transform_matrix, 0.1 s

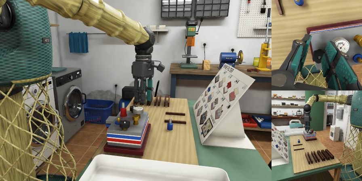R 715 -184 1024, 0 -1 -100, -48 -88 1, 33. Base. Camera 793 -949 1266, -14 95 -27, 99 14 0
matrix: 0.879 -0.476 0.002 0.715 -0.476 -0.879 -0.010 -0.184 0.007 0.008 -1.000 1.024; gripper: 0.033
base: 0.000 0.000 0.000

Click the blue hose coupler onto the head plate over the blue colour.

matrix: 0.955 -0.296 0.003 0.762 -0.296 -0.955 -0.010 -0.169 0.006 0.009 -1.000 1.000
